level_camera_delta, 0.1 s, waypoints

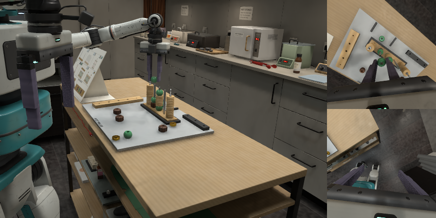R -231 219 607, 0 100 0, -18 0 -98, 128. L -34 317 1360, 0 100 -1, 95 0 -32, 32. Base. Camera 493, 1 32 95, 100 -3 0

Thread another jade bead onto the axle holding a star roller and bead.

R500500499 L502501517501493500468 B500500500
